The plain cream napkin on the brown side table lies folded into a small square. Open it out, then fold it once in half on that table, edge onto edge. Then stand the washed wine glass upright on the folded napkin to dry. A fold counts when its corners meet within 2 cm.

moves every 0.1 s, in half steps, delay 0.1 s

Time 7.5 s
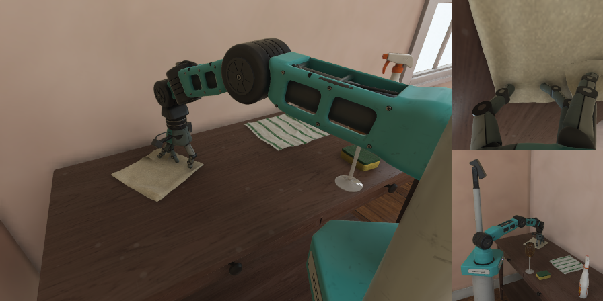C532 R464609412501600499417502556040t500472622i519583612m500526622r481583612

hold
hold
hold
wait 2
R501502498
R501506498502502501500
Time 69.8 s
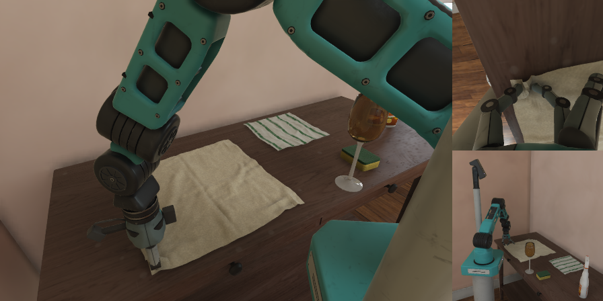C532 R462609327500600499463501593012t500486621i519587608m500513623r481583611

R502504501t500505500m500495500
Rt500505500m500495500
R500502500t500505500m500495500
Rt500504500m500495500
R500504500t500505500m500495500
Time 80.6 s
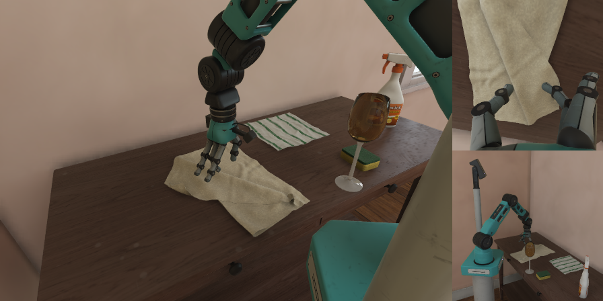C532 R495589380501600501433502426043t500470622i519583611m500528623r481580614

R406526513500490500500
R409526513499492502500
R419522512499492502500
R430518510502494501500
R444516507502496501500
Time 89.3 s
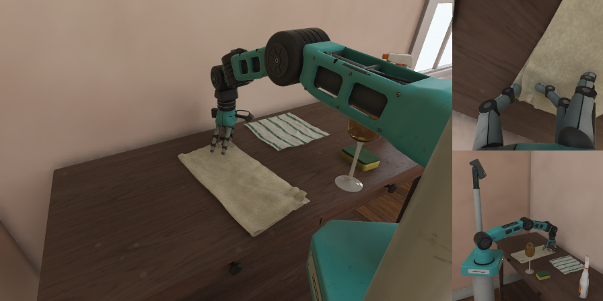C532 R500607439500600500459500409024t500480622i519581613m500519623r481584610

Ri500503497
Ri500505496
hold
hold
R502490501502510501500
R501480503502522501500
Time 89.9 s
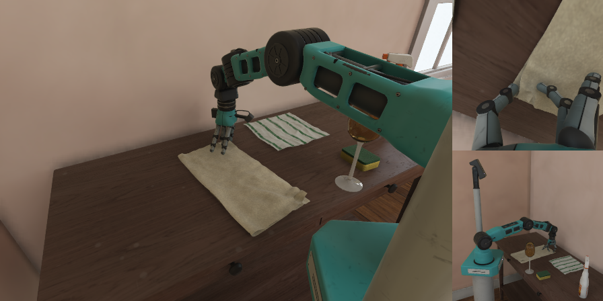C532 R500607439500600500459500409028t500478622i519585610m500520623r481587608

R500478504501530503500
R497482508501534503500
R497486515502536501500
R496490517502536501500
R497494515501532503500
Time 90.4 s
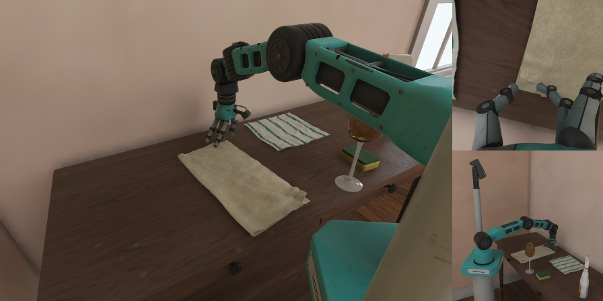C532 R499602441499600502435501424028t500478622i519586609m500520623r481587608

R497494512501524503500
R498496506502514501500
hold
hold
hold
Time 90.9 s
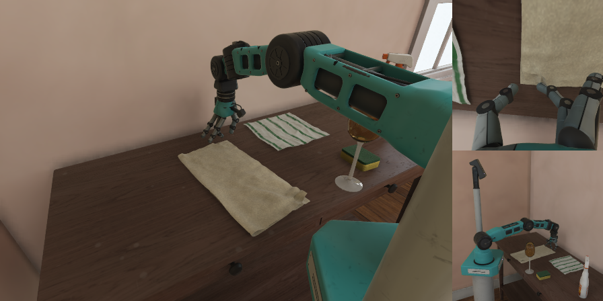C532 R499601444498600503422501438028t500478622i519586609m500520623r481587608

R491504496500492500500t500497500m500503500
R482510491500484500500
R475514487498482499500
R473514487498480499500
R479518489500484500500
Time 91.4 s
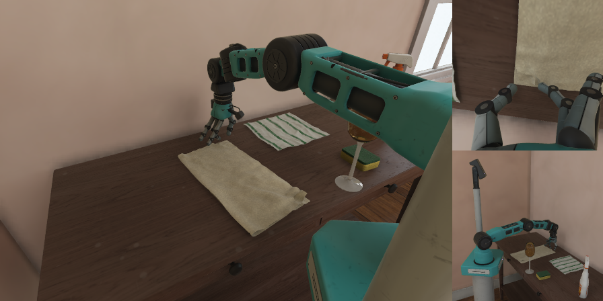C532 R496603442498600503428501431033t500476622i519586609m500523623r481587608

R488522492500490500500
R495524497
R497524501
hold
R500504500
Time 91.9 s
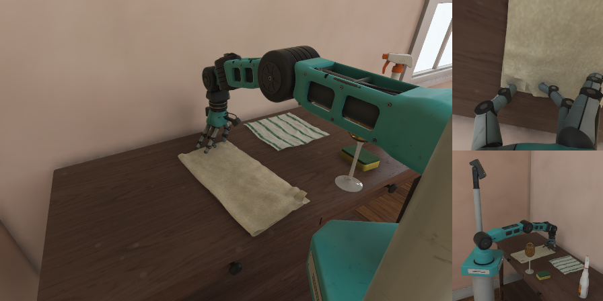C532 R492609440498600502434500425034t500475622i519586609m500523623r481587608

hold
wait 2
R500502500t500496499m500504500
R502504501t500492499m500508500
R503506502t500487499m500512500
R502504504t500487500m500513501
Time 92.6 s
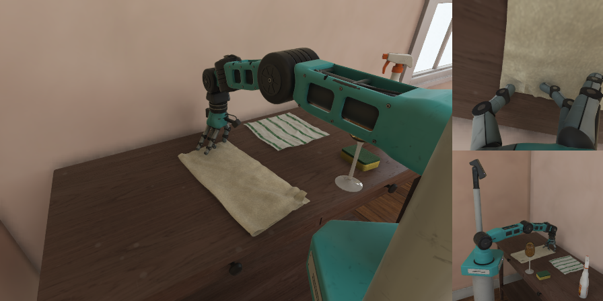C532 R492609441498600503434501425040t500471621i519586609m500526622r481587608

R502504504t500489500m500512501
R504504505t500494500m500510500
Rt500501500m500508500
R503506502t500504500
hold
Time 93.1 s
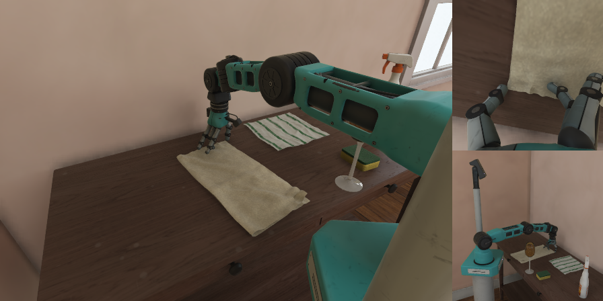C532 R493609442498600502434500425061t500461621i519586609m500537622r481587608

Rm500502501
Rm500500501
Rm500499501
Rm500499501
R501488498m500498501
R503468495m500497501
R507448493503502499500
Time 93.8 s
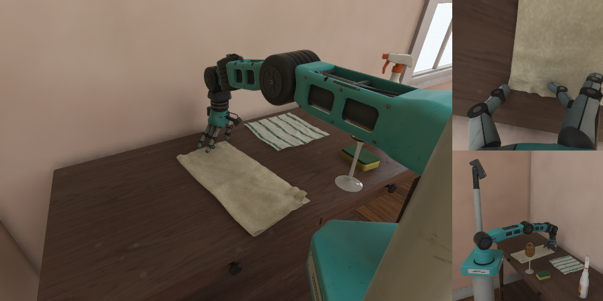C532 R493607442498600502434500425058t500464621i519586609m500537623r481587608

R512438489502504501500m500498500
R517434480500508500500m500498500
R529430469500512500500
R538424460502516501500
R545424455502518501500
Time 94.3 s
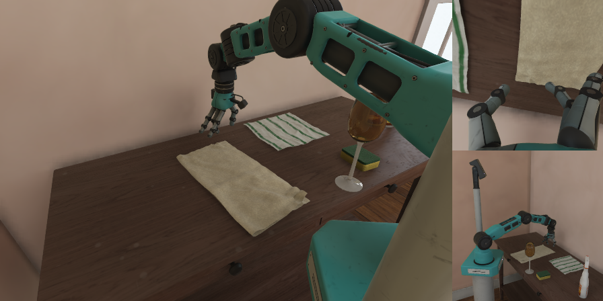C532 R499589436497600504429501430055t500464621i519586609m500534624r481587608

R549426450500518500500
R549424450500520500500
R546424451500520500500
R549424450500520500500
R550426451502518501500
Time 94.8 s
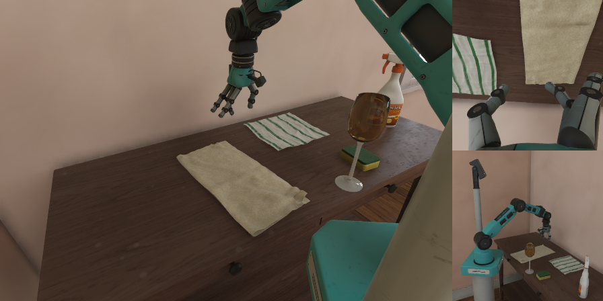C532 R512568422497600506417501445055t500464621i519586609m500534624r481587608

R553428451502518501500
R557434449500518500500
R564440448497516501500
R570448450497514501500
R575452450500512500500
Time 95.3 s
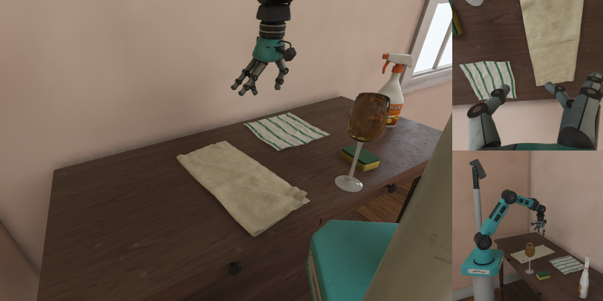C532 R528550408497600507409500459055t500464621i519586609m500534624r481587608

R576454449501512498500
R576454449500514500500
R578458453498514499500
R582464453498516499500
R586478455498520499500
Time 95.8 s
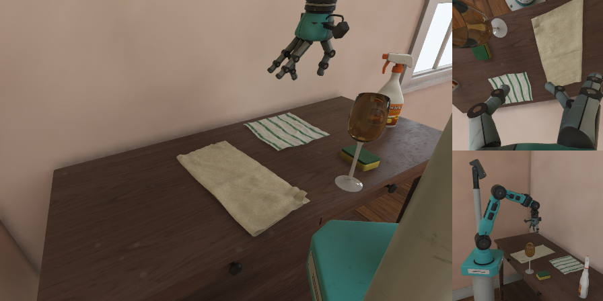C532 R550537394498600507404501471055t500464621i519586609m500534624r481587608

R591494461500524500500
R592506468500524500500
R587510472500524500500
R573510478498520499500
R559508483499516497500
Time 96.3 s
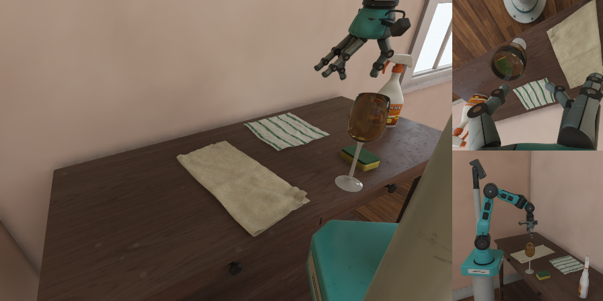C532 R574537384499600508400500493055t500464621i519586609m500534624r481587608

R538506489501512498500
R516502494
hold
hold
hold
Rt500499501i500499500m500501500r500498501
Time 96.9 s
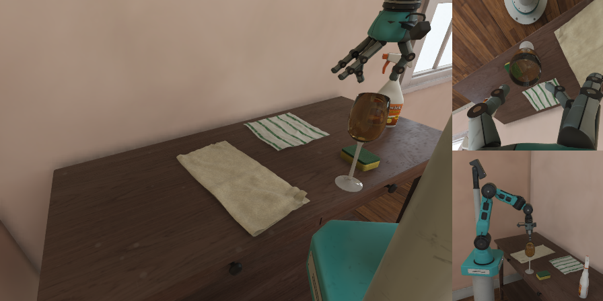C532 R581538382501600508400501500055t500464621i519586609m500534624r481587608

Rt500492503i500494505m500508502r500493506
Rt500484503i500487509m500518501r500486510
Rt500478501i500483510m500525499r500481512
Rt500480499m500518499r500482510
Rm500513498
Rt500491498
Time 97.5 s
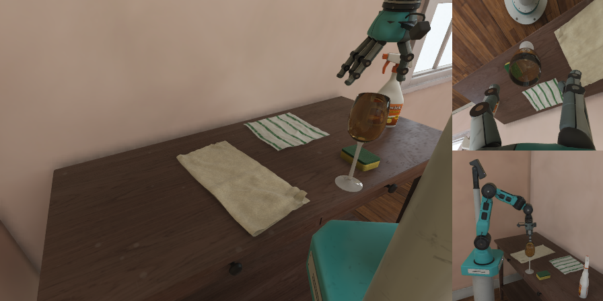C532 R581538382501600508400501500098t500444624i519566623m500557624r481568621

hold
hold
R471502498499508502500t500503499i500497498m500496500r500496500
R438502493499516502500t500507500i500494499m500493500r500493500
R416502491497520501500t500510499i500491498m500490499r500491499
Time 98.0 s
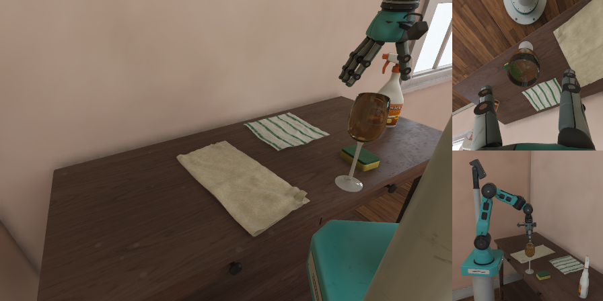C532 R578538382500600507400500502106t500437622i519561625m500562623r481561624

R404502491497524501500t500510499i500493498m500490499r500490499
R399504490498528503500t500509499i500492499m500490500r500490500
R400510488498528503500t500508499i500491499m500490500r500490500
R417538485498530503500t500506500i500490500m500489500r500489500
R440566483498532503500t500506500i500489500m500489500r500489500
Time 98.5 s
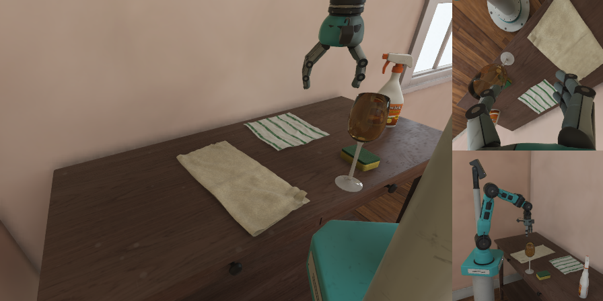C532 R553539379501600505403500526081t500451622i519547623m500546623r481546623

R462586481498534503500t500507500i500489500m500488500r500488500
R476598482498532503500t500508500i500488500m500489500r500489500
R484602485498530503500t500509500i500495500m500495500r500495500
R489604488498528503500t500509500i500495500m500496500r500496500
R494604494498524503500t500509500i500497500
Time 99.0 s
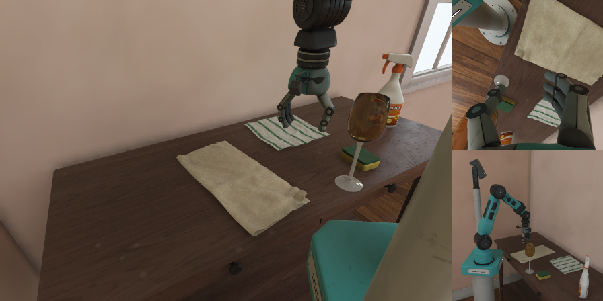C532 R542563374500600503416499554057t500459622i519532623m500531623r481531623

R498602499499520502500t500499500i500499500m500499500r500499500
R500598500499518502500t500502500i500496500m500496500r500496500
R500588500499516502500t500502500i500499500m500499500r500499500
R500572500499514502500t500504500i500499500
R501554498500510500500t500505500
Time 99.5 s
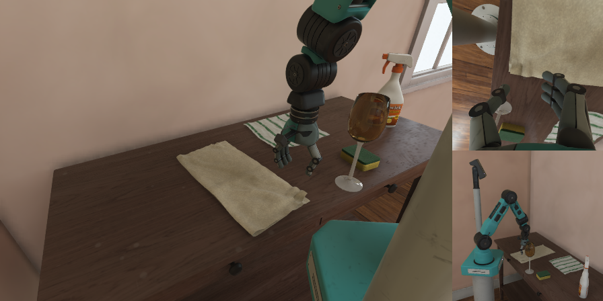C532 R541591374499600501428499569048t500465622i519529623m500528623r481528623

R500530500t500503500i500498500m500499500r500499500
R500508500t500501500i500501500m500501500r500501500
Rt500502500i500501500
Ri500501500m500501500r500501500
R499502502
R498514503499502502500
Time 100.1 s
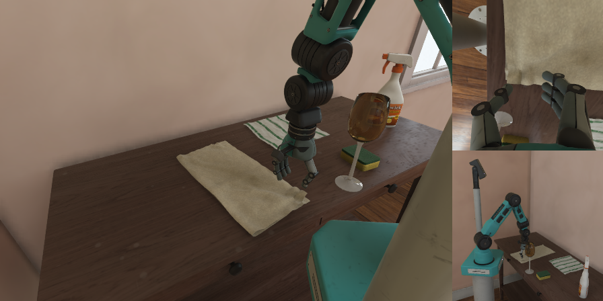C532 R541598373499600501431499573045t500469622i519529623m500529623r481529623

R496524507501502503500
R497528505
R499526502
R503524499
R504522498
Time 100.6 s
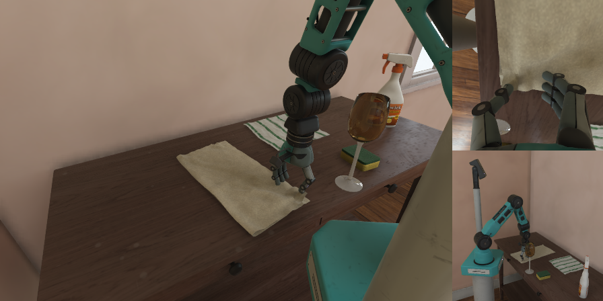C532 R541604374498600501432498573044t500470622i519529623m500529623r481529623

R505520496
R504518498
R503510499
hold
Rt500499500
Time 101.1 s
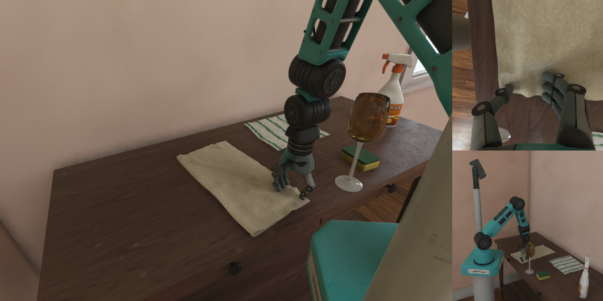C532 R542608374498600501432498573044t500470622i519529623m500529623r481529623

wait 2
R500504500502500501500t500498500i500501500m500501500r500501500
R501506498t500494500i500504500m500505500r500504500
R501506498503498499500t500493500
R502506497t500492500m500503500
R505504496502500501500t500492500i500502500r500502500
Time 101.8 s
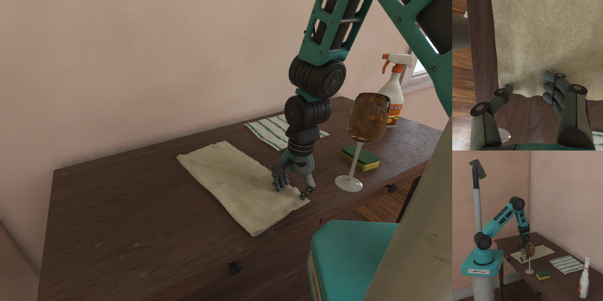C532 R542609374498600502432497573048t500469621i519531623m500532623r481531623

R505504496t500492500
R503504495
R502504497
Rt500496501
hold
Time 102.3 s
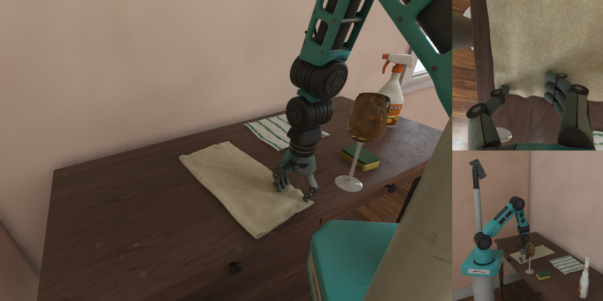C532 R542609373498600502432497573055t500463621i519533623m500533623r481533623

hold
R500482500t500498501
R501462498
R501452498t500502501
R500452500t500503500
R500470500t500503500
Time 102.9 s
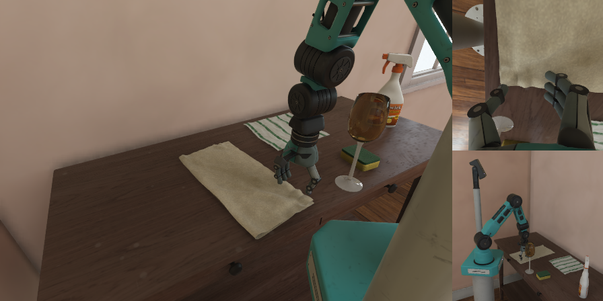C532 R542601373498600503432496573056t500462622i519533623m500533623r481533623

R500490500
Rt500502500
hold
R500494500t500499500i500502500m500503500r500503500
R500470500500494500500t500495500i500506500m500506500r500506500
R500440500501488498500t500491500i500509500m500509500r500509500
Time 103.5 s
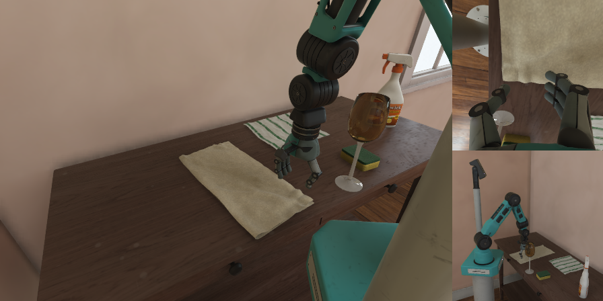C532 R542597373498600503431497573055t500464622i519534623m500534623r481534623

R500416500501486498500t500489500i500511500m500511500r500511500
R499402502501482498500t500488500i500512500m500512500r500511500
R501398503501480498500t500488500i500512500m500512500r500512500
R502396504501480498500t500487500i500512500m500512500r500512500
R506394509501476498500t500489500i500511500m500511500r500511500
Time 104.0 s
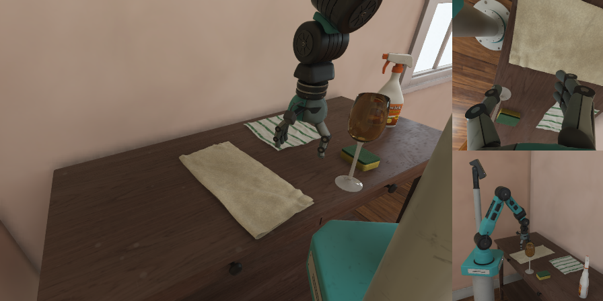C532 R542572373498600504420496560086t500450622i519551624m500550624r481550624

R512396515499472497500t500491499
R514398519500470496500
R522402521502468497500
R545424519501468498500
R570450517501468498500t500499500
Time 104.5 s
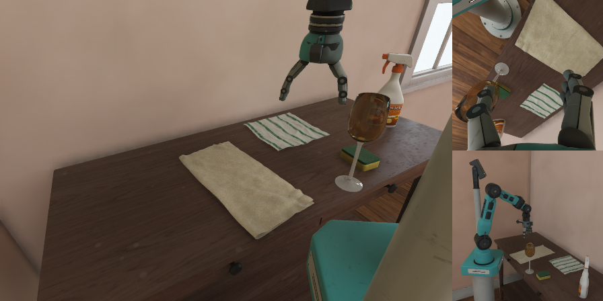C532 R547544378499600505406498535105t500440622i519560623m500560623r481560623

R590478515502470497500
R600496512502472497500
R599504509502476497500
R590504508502478497500
R575504505501482498500
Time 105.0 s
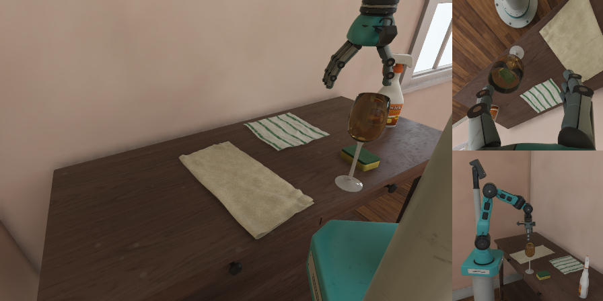C532 R570539381500600506401499512106t500439622i519560624m500560623r481559623

R556504505501486498500
R529502502
hold
R500500500
hold
R500504500
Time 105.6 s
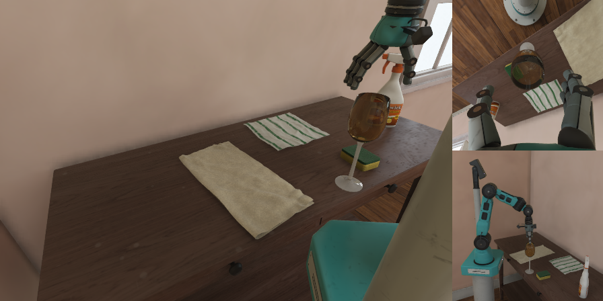C532 R582540382500600507400500501106t500439622i519560624m500560623r481559623

R500522500
R501542503
R501554503
R501560503
R501560503
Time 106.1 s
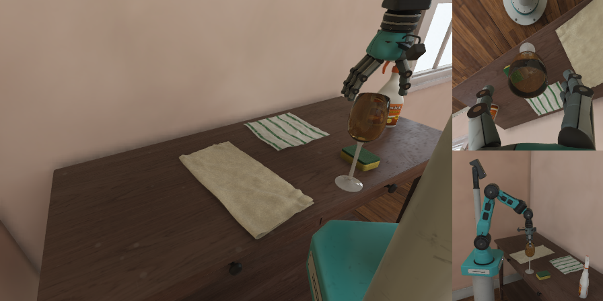C532 R583548382500600507400500501106t500439622i519560624m500560623r481559623

R501556503
R501546503
R500534500
R500518500
hold
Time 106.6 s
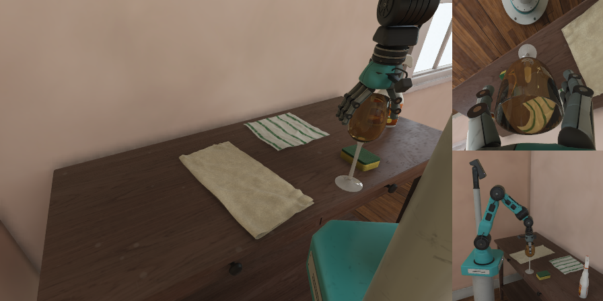C532 R583562383500600507400500501106t500439622i519560624m500560623r481559623

hold
Ri500499500m500501500r500499500
Ri500496500r500496500
R500500500498500499500i500492500r500492500
Ri500490500r500490500
Ri500490499r500490499
Ri500490499r500490499
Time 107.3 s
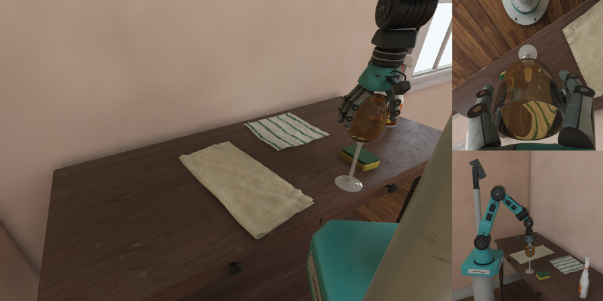C532 R583563383500600506400500501106t500439622i519552624m500561623r481551624

Ri500490500r500490500
Rt500502501i500501500m500499500r500501500
Rt500507502i500501500m500496501r500501500
Ri500501500m500497501
Rt500508501i500498500m500496501r500498500
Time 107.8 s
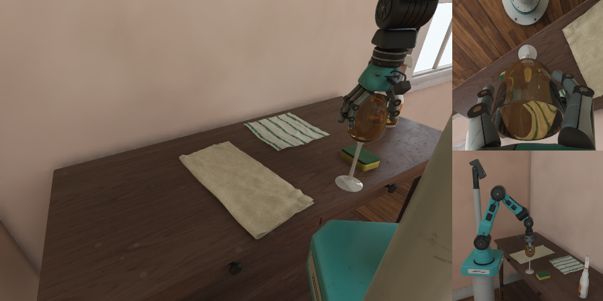C532 R583563383500600506400500501105t500440622i519544623m500560624r481543623

Ri500497500m500496500r500497500
Ri500496500m500495500r500497500
Rt500503499i500496500m500495500r500496500
Rt500503500i500495500m500497500
Ri500496500m500499500
